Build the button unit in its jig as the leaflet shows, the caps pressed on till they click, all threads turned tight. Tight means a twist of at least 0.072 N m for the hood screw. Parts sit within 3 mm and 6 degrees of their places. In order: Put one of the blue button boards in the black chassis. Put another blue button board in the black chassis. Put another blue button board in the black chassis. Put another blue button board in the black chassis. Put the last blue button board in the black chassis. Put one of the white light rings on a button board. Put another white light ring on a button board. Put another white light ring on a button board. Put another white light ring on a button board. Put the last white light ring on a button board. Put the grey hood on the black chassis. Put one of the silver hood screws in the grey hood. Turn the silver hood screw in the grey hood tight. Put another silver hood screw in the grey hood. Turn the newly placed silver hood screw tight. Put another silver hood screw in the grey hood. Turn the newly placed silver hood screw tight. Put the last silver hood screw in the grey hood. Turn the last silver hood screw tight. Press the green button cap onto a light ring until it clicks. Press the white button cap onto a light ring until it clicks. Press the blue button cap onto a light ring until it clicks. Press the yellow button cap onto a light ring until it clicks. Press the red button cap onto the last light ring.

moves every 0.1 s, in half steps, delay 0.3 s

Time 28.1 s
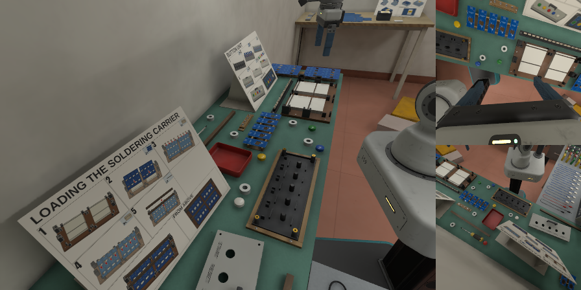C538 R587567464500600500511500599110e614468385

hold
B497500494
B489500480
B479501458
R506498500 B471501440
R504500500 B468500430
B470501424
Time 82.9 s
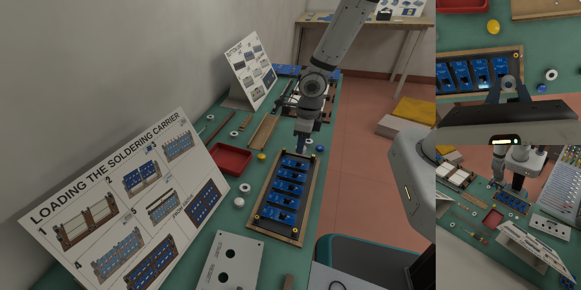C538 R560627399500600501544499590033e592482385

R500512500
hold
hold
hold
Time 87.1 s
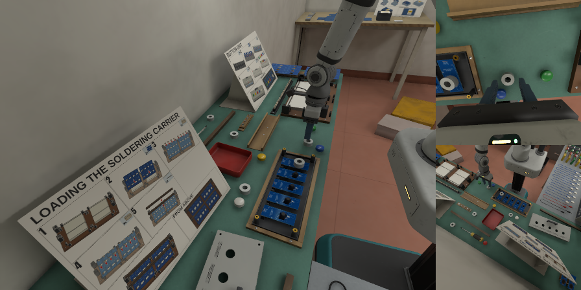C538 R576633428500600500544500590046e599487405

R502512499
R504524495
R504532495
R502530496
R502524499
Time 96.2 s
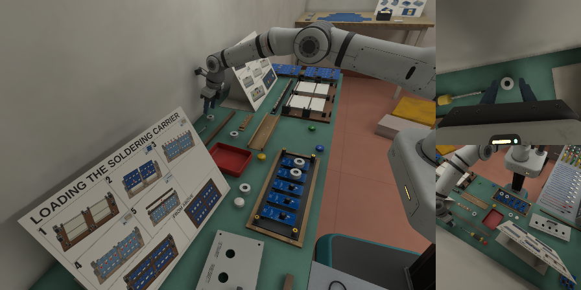C538 R481632485477596515553500585046e564548422

R501530492
R501532494
R500526497
R502516499
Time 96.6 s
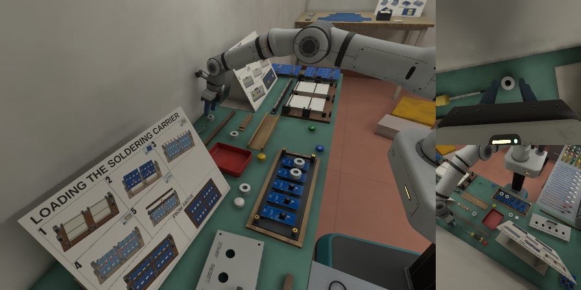C538 R481636484477596515553500585046e564548421

hold
hold
R500500500500500500480
hold
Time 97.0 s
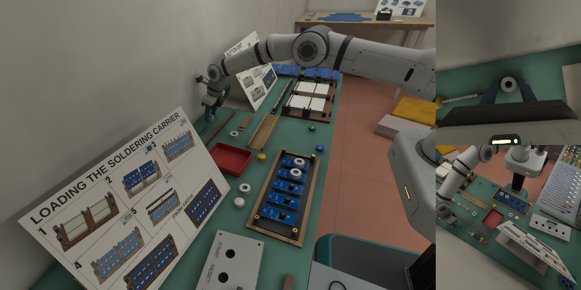C538 R481641483477596515553500585046e564550421

hold
hold
hold
hold
hold
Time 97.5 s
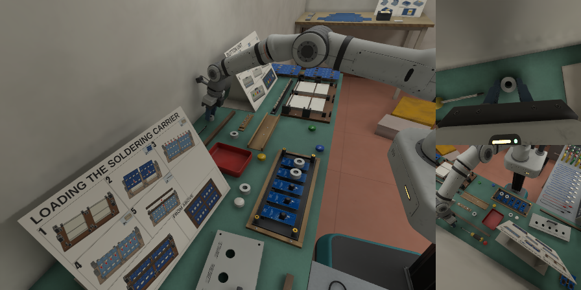C538 R481641483477596515553500585033e564551421

R500498500500500500504
hold
hold
R502500499
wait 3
R500482500
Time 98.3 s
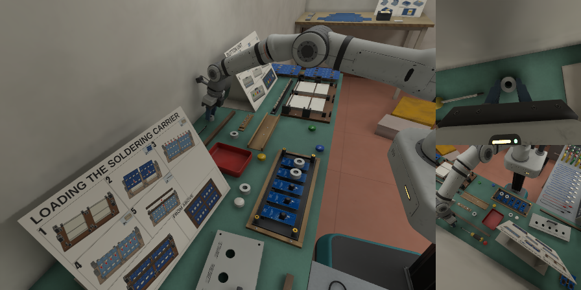C538 R481641483477596514553500585032e564551421

R502462496
R508440480
R516432460
R526446433
R536472411
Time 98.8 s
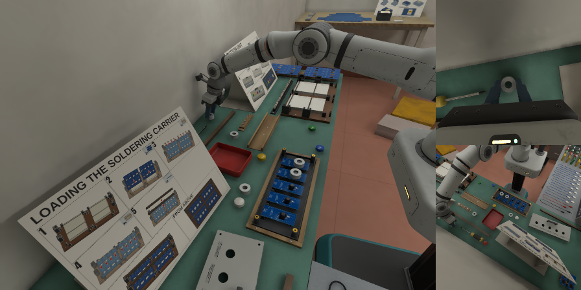C538 R481637483477596515553500585032e564547421

R539490402
R539498399
R539500399
R539500399
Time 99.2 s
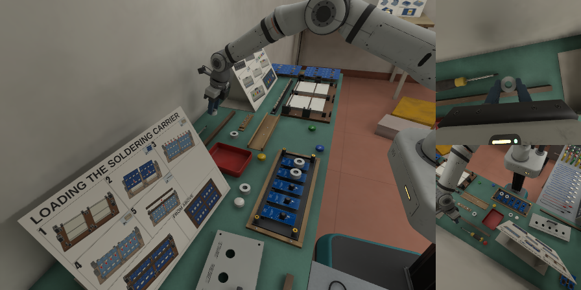C538 R487626470476596515553500585032e567525414

R539500399
R539500399
R539500399
R539500399
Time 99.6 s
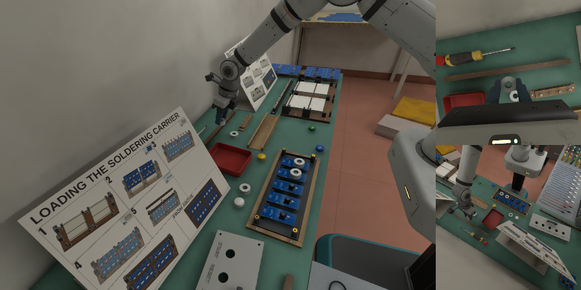C538 R495626447476596515553500585032e570509403

R539500399
R537500400
R537500400
R539500399
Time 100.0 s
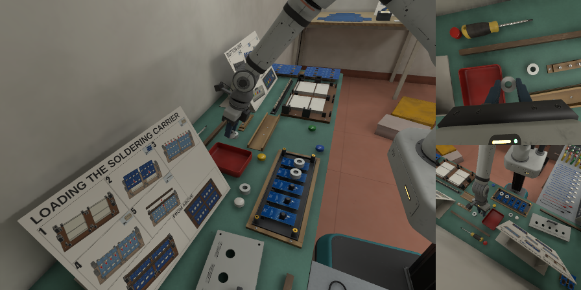C538 R504626425477596515553500585032e573499391

R539500399
R539500399
R539500399
R539500399
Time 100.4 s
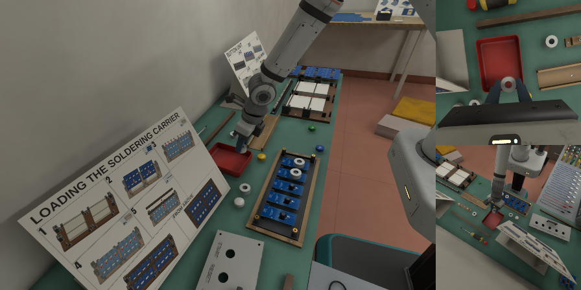C538 R512626403477596515553500585032e576492380

R539502399
R538502398
R539502399
R539500402498502501500
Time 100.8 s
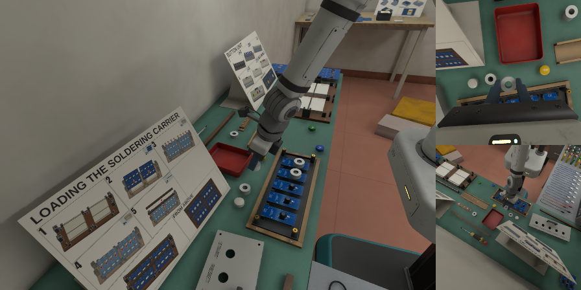C538 R521626381477596515552499585032e579488367

R536500409
R531504422
R521516443
R513528466
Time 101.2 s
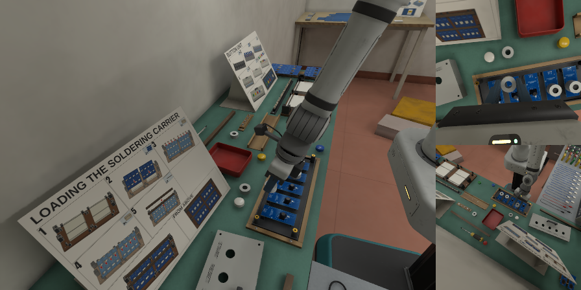C538 R529626359476596515553500585032e582485354

R506530484
R502522496
R500512500
hold
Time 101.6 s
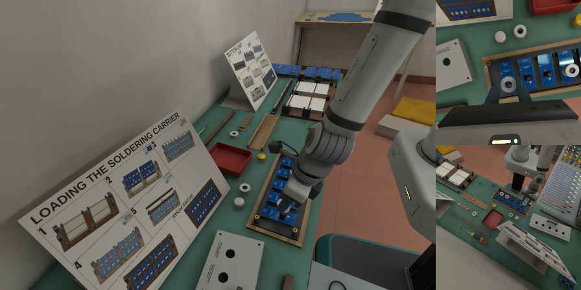C538 R534629346477596515553500585032e582486346

hold
hold
hold
R501500502
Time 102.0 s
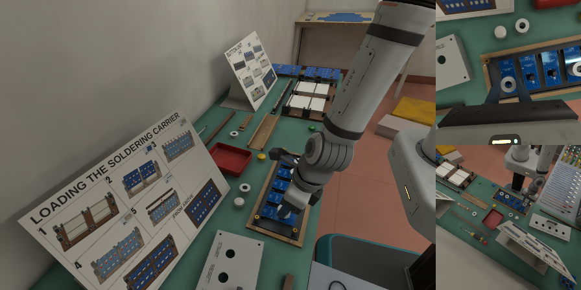C538 R534632345477596514553500585032e580488345

R500504503
R498508504
R498510504
R501510502
R500510500
R500510500
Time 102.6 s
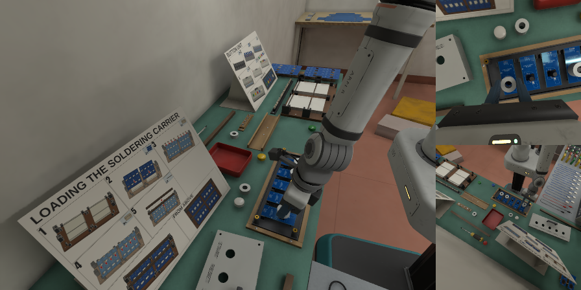C538 R534633346477596514553500585032e579489345

R498510501
R500508500
R500506500
R500504500500498500510
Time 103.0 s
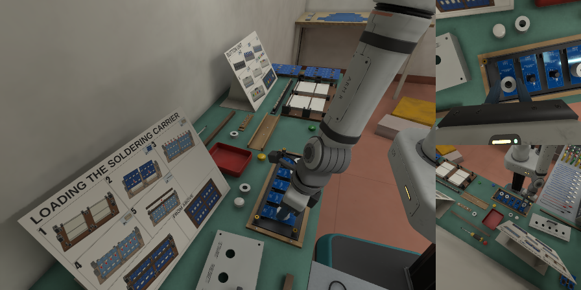C538 R534635346477596514553500585032e577491345

hold
hold
hold
hold
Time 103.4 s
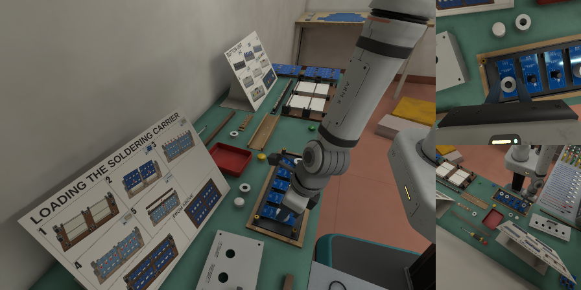C538 R534637346477596514553500585032e576492344

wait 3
R500484500
R500470503500500500504
R492462513499500498500
R480460524498498494500
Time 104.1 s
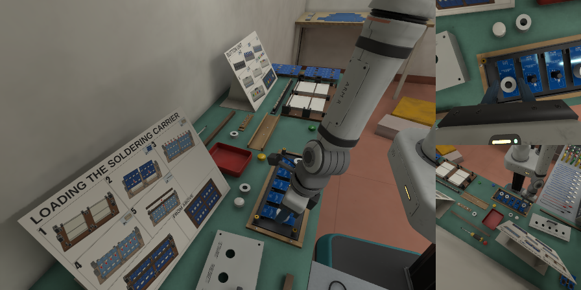C538 R534637346477596514553500585042e576492345

R471466532496496491500
R466484539492496489500
R461496545492496489500
R454500552492494486500
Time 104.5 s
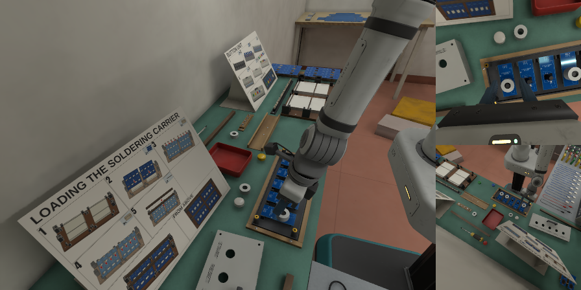C538 R532629349478597513552500585046e581487348

R446500562491492484500
R444500564490492482500
R450502557491492484500
R461508545495494489500
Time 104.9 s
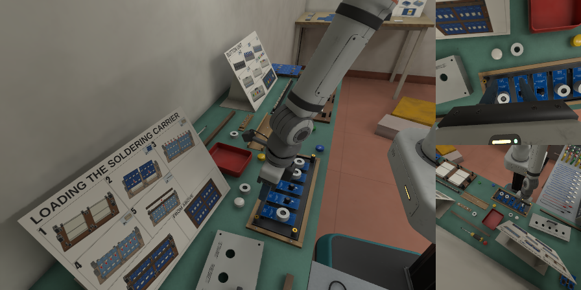C538 R523627359487599507549500587046e578489357

R475520530497496492500
R487526516
R495524506
R498514501
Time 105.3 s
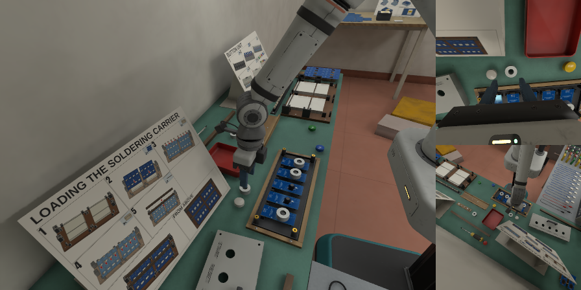C538 R512628371498600501545500589046e570495366

R500504500500500500500
hold
hold
hold
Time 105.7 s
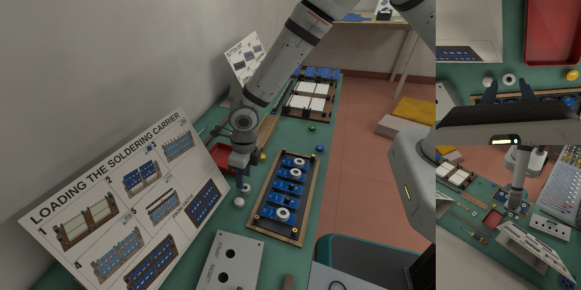C538 R510633373500600500544500590046e567500368

hold
R504512499
R506524498
R504530499
R504532499
R503524500
